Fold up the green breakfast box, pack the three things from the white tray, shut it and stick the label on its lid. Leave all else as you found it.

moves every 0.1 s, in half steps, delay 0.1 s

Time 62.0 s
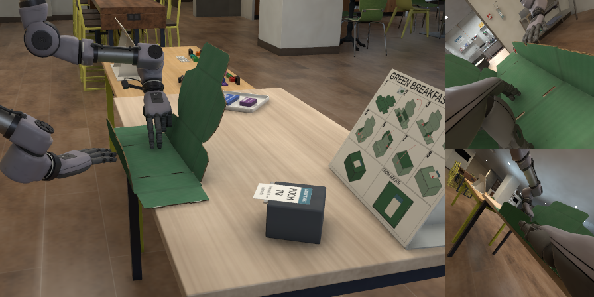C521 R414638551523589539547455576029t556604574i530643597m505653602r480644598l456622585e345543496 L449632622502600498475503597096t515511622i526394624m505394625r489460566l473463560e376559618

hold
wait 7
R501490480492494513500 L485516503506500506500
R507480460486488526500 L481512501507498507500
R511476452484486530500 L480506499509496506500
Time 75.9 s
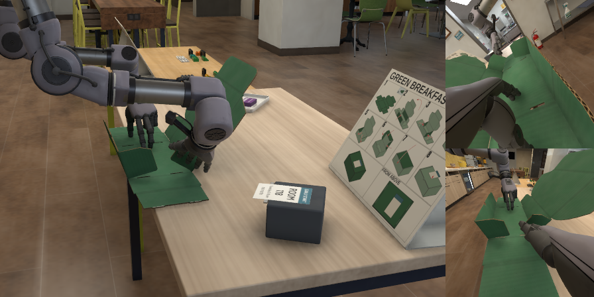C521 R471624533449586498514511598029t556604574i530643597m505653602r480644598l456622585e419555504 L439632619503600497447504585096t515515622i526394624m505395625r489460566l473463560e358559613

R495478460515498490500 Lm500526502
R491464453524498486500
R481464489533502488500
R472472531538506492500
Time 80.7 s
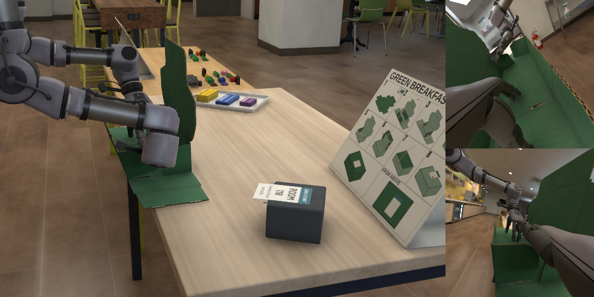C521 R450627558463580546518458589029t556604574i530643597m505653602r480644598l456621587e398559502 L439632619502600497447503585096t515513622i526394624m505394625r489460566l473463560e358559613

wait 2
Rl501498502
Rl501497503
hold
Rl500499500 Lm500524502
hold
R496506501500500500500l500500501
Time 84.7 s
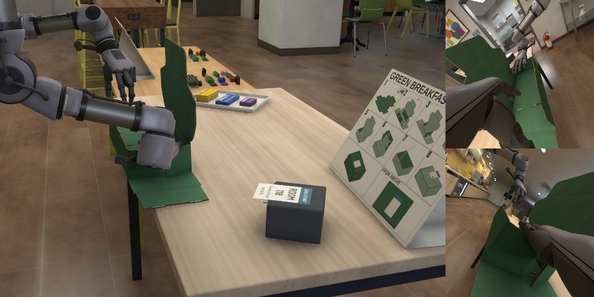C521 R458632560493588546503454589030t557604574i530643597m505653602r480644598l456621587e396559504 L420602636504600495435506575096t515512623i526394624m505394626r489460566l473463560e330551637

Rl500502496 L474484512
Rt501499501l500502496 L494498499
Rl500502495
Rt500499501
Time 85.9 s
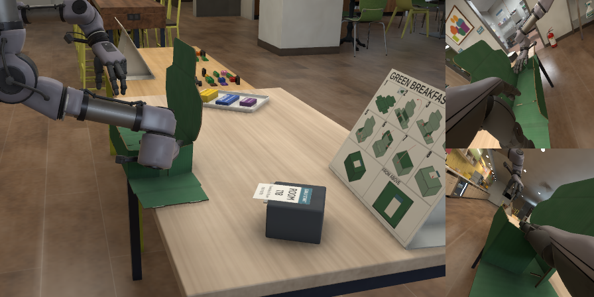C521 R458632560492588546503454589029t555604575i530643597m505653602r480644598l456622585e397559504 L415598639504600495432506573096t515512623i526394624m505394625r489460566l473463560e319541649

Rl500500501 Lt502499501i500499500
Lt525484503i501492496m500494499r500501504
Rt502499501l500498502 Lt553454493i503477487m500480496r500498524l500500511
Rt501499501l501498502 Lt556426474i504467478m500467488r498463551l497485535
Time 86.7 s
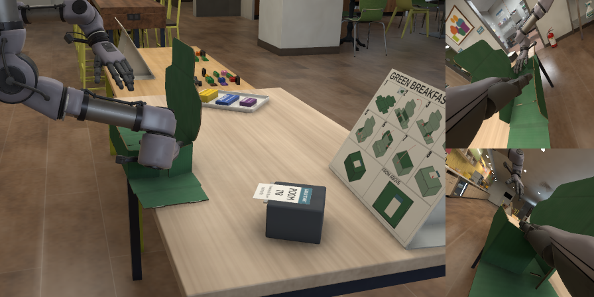C521 R458632560492588546503454589029t556604574i530643597m505653602r480644598l456621586e397559504 L415598639503600495432506573034t569405578i530360601m505353608r482371611l460396599e320541649

Rl500501499 Lt491495498r499490491l498492493
L483504499499498506500m500497497r499493493l499495495
L452512493495496518500l499496496
L426518489491492530500
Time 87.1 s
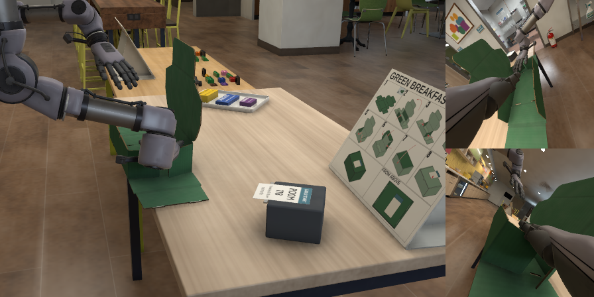C521 R458632560492588546503454589029t556604574i530643597m505653602r480644598l456623585e397559504 L412599639500600494431504572027t555396574i530360601m505347602r480356599l456379587e319541649

L417520488491490533500
Rl500499500 L415522487491492533500
Rt500499501 L421526486489492531500
L430534485489490534500
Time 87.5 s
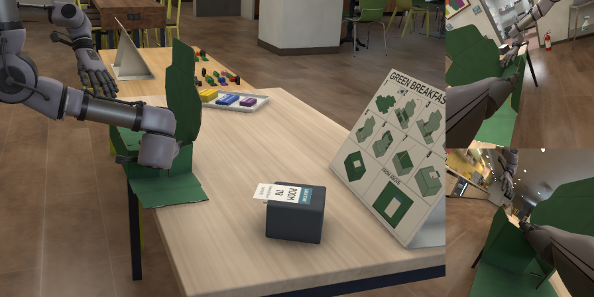C521 R458632560492588546503454589029t556604574i530643597m505653602r480644598l456622585e397559504 L394604636477596486427492567027t555396574i530360601m505347602r480355598l456378585e312535651

L446546483489490534500
Rt501499501l500501499 L462556482489492531500
Rt502499501 L487562484493494529500
L513554491494494523500
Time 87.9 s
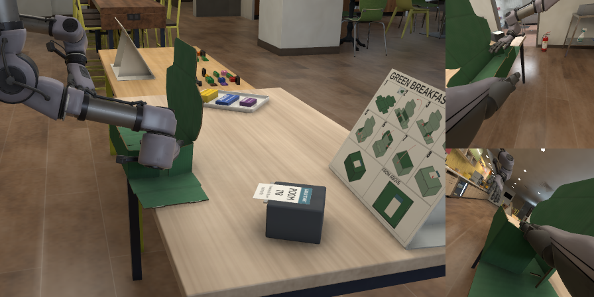C521 R458632560492588546503454589029t554604574i530643597m505653602r480644598l456622584e397559504 L383614632456587477426479563027t555396574i530360601m505347602r480355598l456378585e313538644

Rt501499501 L538528503
Rt502499501 L552506516
L557500517
L558500514
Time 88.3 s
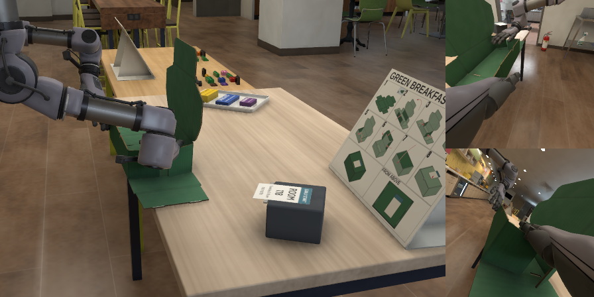C521 R458632560492588546503454589029t556604574i530643597m505653602r480644598l456623584e397559504 L392619633450583474426475562027t555396574i530360601m505347602r480356598l456378585e325548638

L554504517
Rt501499501l500500501 L555508518500500500500
L555510521
Rl501499502 L555512514r500498498
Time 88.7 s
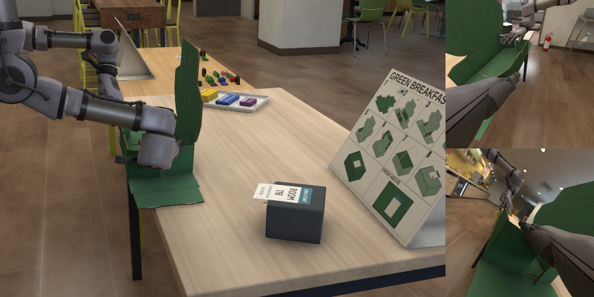C521 R458632560492588546503454589030t557604574i530643597m505653602r480644598l455623584e396559504 L405621636450583474426475563027t555396574i530360601m505347603r480356599l456378585e338554638

Rl500500501 L554518498
L548520482m500498497
L540516471m500497497r500501501
Rt500499501l500499501 L529510461
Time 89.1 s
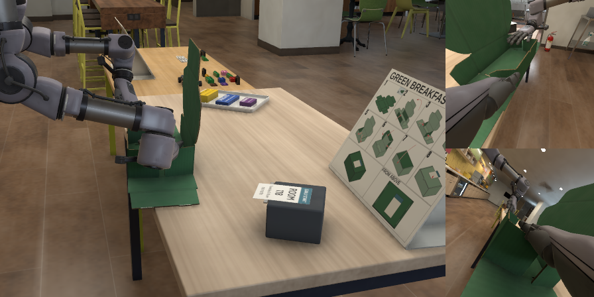C521 R458632560493588546503454589030t557604574i530643597m505653602r480644598l456622586e396559504 L416624635450583474426475562026t555396574i530361602m505348603r480354597l456378585e351557635

L518506445i501495494m500499499
Rt500500501l500500499 L504504427i501491490
L488502424i501489487
Rl500502497 L478502435i502488486
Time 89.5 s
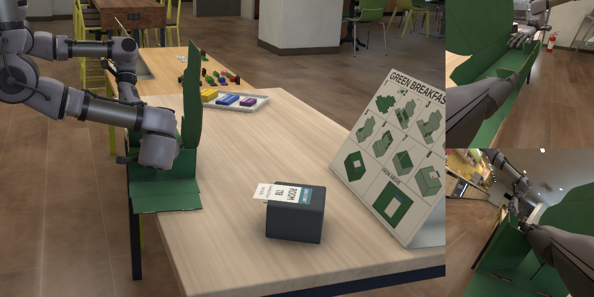C521 R458632560492588546503454589030t557603575i530643597m505653602r480644598l456620589e397559504 L419625626451583474425475561024t555396574i529367608m505346602r480356598l456378585e355559626

Rt500500501 L475502445i502488485
Rt499500500 L476500461i501491487
Rt500500499 L486500486i501494492
Li500497495
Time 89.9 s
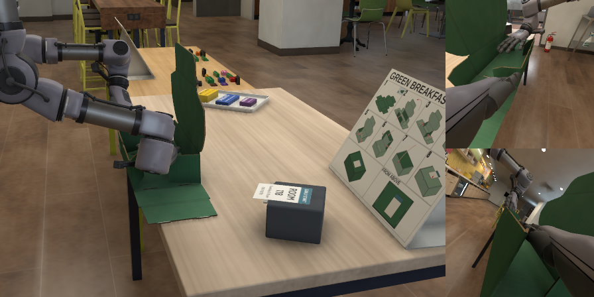C521 R457635560493588546503454589030t557603575i530643597m505653602r480644598l456619589e397559504 L414625616450583474426475562029t555396574i530357598m505346602r480356598l456378585e351559615

Rt499501500 Li500498495
Rt497501500
Rt498501500 Li500499497
L508502512i500499497
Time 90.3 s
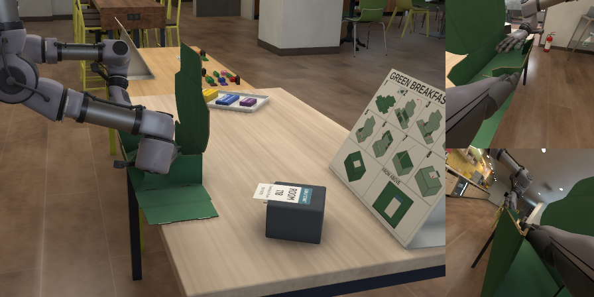C521 R457635560493588546503454589029t554604575i530643597m505653602r480644598l456619589e397559504 L414625616450583474426475562030t555396574i530356595m505346602r480356598l456378585e351559615

Rt501500500 L522502540
Rt501499500 L529500569i500501501
Rt501499500 L517500583i500502504
L492502578
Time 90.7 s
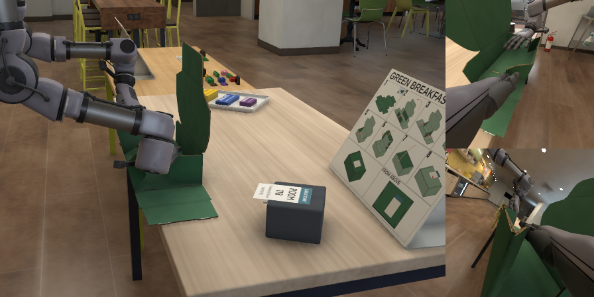C521 R457635560493588546503454589029t555604575i530643597m505653602r480644598l456620589e397559504 L419625627450583474426475563030t555396574i530356594m505346602r480356598l456378585e355559623

Rt500500499 L468504572i500502504
Rt503499499 L461502560i500500501
L477500530
Rt505499500
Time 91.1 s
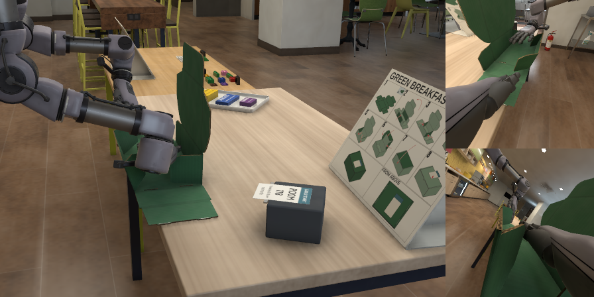C521 R457635560493588546503454589030t556603574i530643597m505653602r480644598l456620589e397559504 L413625641450583474426475562029t555396574i530357597m505346602r480356598l456378585e351557638

Rt498501501
hold
Rt497501500
Rt499501500
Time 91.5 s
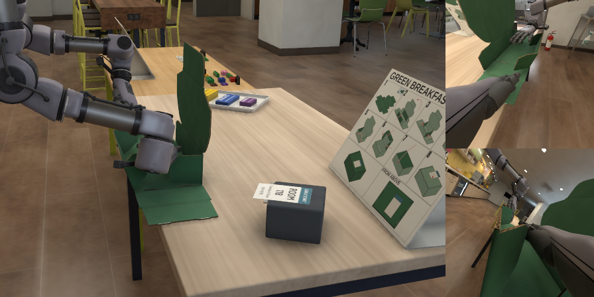C521 R457635560493588546503454589029t556604574i530643597m505653602r480644598l456620588e397559504 L413625641450583474426475562029t555396574i530357597m505346602r480356598l456378585e351556639

L503500501
hold
Rt497501500
Rt495502500
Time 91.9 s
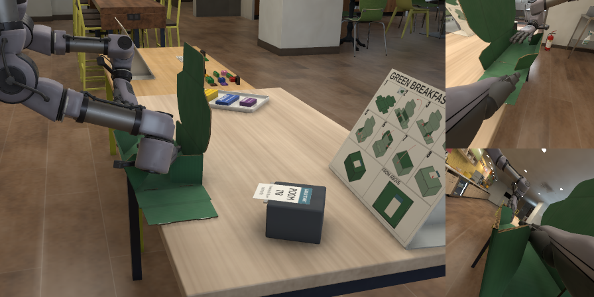C521 R457635560493588546503454589029t556604574i530643597m505653602r480644598l456620588e397559504 L413625641450583474426475562029t555396574i530357597m505346602r480356598l456378585e351556639

Rt497501500
R500500500t500499500 L497500499
R499486498t501499500 L468492492500502500500
R498472497t504498500 L428480483500504500500
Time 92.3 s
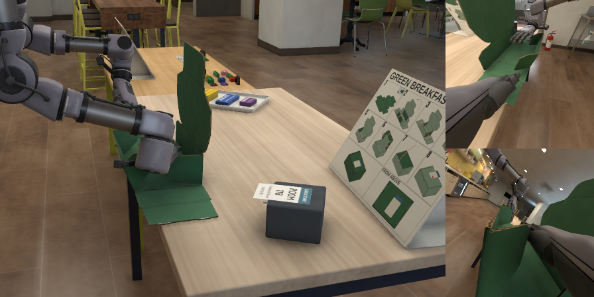C521 R457634560493588546503454589028t552605574i530643597m505653602r480644598l456620588e397559504 L413625641450583474426475563029t555396574i530357597m505346602r480356598l456378585e351556639

R494464494t503499500 L403474478500506500500
R496462493t503499500 L405474480500506500500
R501460494t501500500 L440482485498504501500
R500462493
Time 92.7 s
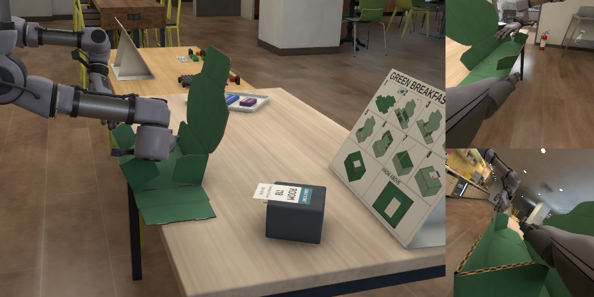C521 R456626559493588546503454589030t556603574i530643597m505653602r480644598l456620588e393559502 L393619637449583477429475566029t555396574i530357597m505346602r480356598l456378585e332551640

R511468462499506498500 L500500500
R519478420495514496500
R524484395492520496500
R525484397492520496500
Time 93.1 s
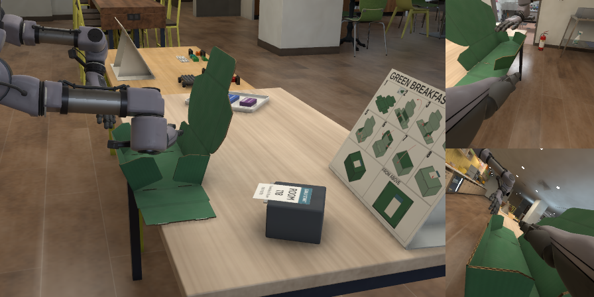C521 R459620547498590544508456590030t556604574i530643597m505653602r480644598l456620588e389557491 L393619636449583476429475566029t555396574i530357597m505346602r480356598l456378585e329549641

R526484398491520494500
R525486397491520494500 L500500500
R519494410491522497500 L499500498
R513506429488528501500
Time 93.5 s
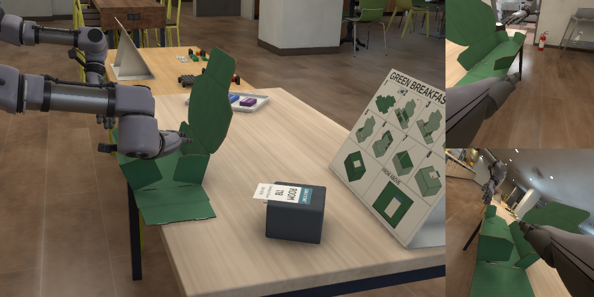C521 R465617524508592537521462590030t556604574i530643597m505653602r480644598l456620588e388548469 L393619636449583476429475566029t555396574i530357597m505346602r480356598l456378585e329549641

R507516442488532503500
R505524446488534503500
R506538455489534502500
R507554467492530503500
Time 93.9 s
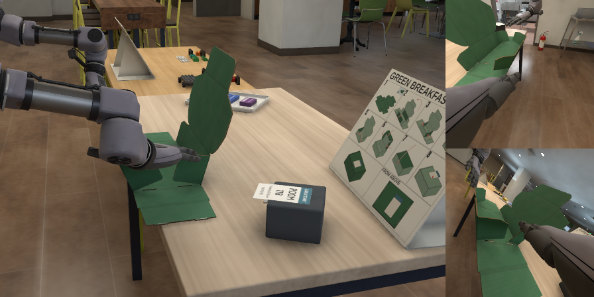C521 R467621510513595527543470585030t556604574i530643597m505653602r480644598l456620588e384542461 L392619636449583476429475566029t555396574i530357597m505346602r480356598l456378585e329549641

R507578478494526502500
R507596488496520501500
R503580498500512500500
R503550501500504500500
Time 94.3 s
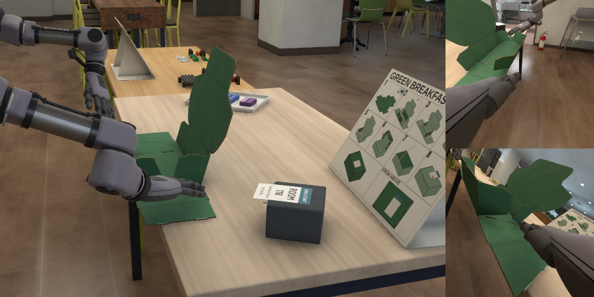C521 R468638506516596521558473577030t556604574i530643597m505653602r480644598l456620588e385548469 L392619636449583476429475566029t555396574i530357597m505346602r480356598l456378585e329549641

R501536497
R498532501
R491520518
R479512533m500499501
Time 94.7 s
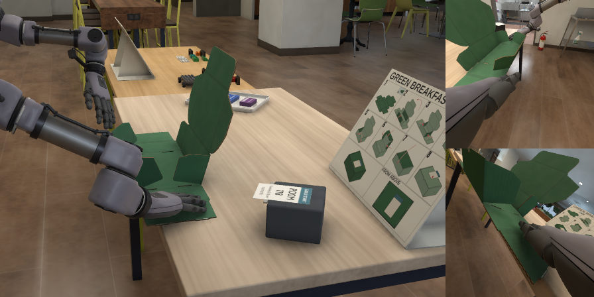C521 R469646506517596522559473576031t556604574i530644596m505656599r480646596l456620588e389551474 L393619636449583476429475566029t555396574i530357597m505346602r480356598l456378585e329549641

R469508547
R467506548i500498502m500497503r500498502
R469506547m500496505r500498503
R469506547i500497503m500495505l500502497
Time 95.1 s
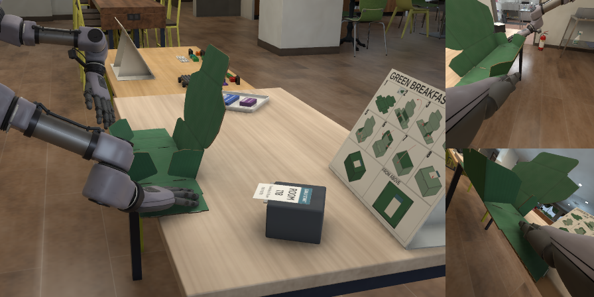C521 R464646515517596522559472575031t556604574i530645595m505656599r480646596l456620588e384552479 L393619636449583476429475566029t555396574i530357597m505346602r480356598l456378585e329549641

R472506541m500495505r500497503
R477506530i500497503m500495506r500498503l499503496
R485512517i500497503m500496505r500497503l499502497
R493520507i500497504m500496505
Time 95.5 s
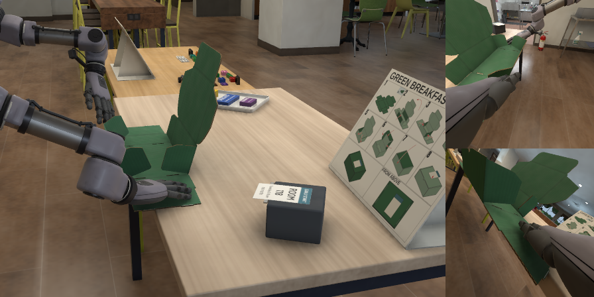C521 R460646523518596523559471575031t556604574i530644596m505655599r480646596l456621587e378554484 L393619636449583476429475566029t555396574i530357597m505346602r480356598l456378585e329549641

R494520502i500498503m500495506
Ri500497504r501496505
Ri499495506m500494508
Rm500493508r501495506
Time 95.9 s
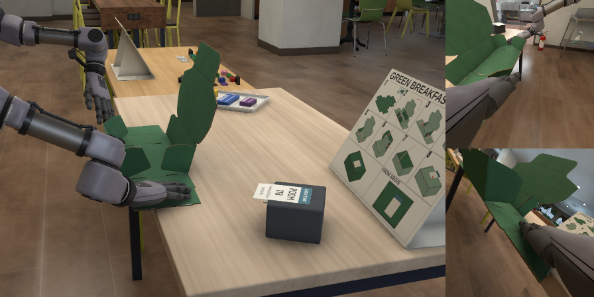C521 R460647523519595524559469575032t556604574i531645594m505656598r480647595l456621587e379554485 L393619636449583476429475566029t555396574i530357597m505346602r480356598l456378585e329549641

Rm500492509l500502497
Ri499495506m500493508
Ri499495506m500491509r501495506l500502496 L498498504
Ri499494506m500491510l500502496 L496498505
Rr501494506l500502496
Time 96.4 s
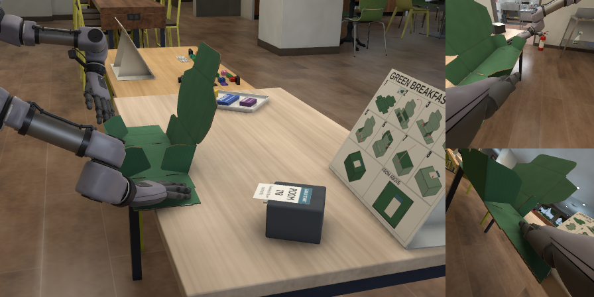C521 R460647523519595524559469575031t556604574i530644596m505655599r480646596l456621587e379554484 L393619636449583476429475566029t555396574i530357597m505346602r480356598l456378585e329549641

Ri499494506m500491510r501495505l500500499
Rm500490510r501495505
Ri499494507l500500499
R492520498m500490510l500502498 L503498501
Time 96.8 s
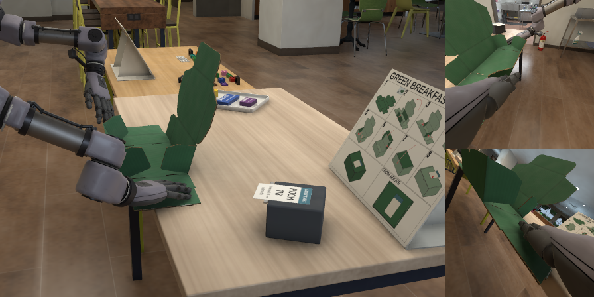C521 R460646524520595525559469575030t556604574i530643597m505654601r480645597l456620589e379554484 L392619636449583476429475566029t555396574i530357597m505346602r480356598l456378585e329549642

R490524499l499502497 L517494496
R490526499i499495506 L527492494
Rm500490511r501495506l499502497 L532490493500502500500
Rm500489512l500502498 L535492498
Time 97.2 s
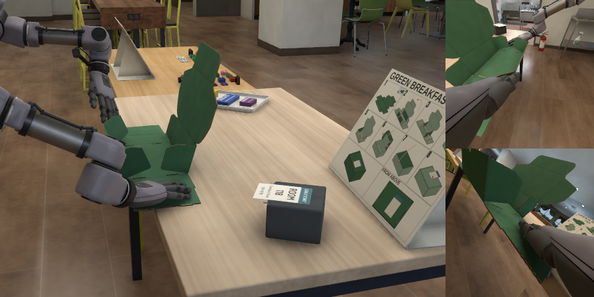C521 R460647524520595525558468574031t556604574i530644596m505655600r480645597l456620588e379554484 L397618635449583476429475566029t555396574i530357597m505346602r480356598l456378585e332551640

Ri499493507l500502497 L545496513
L552502520
Rl500502497 L555510511
L552514492
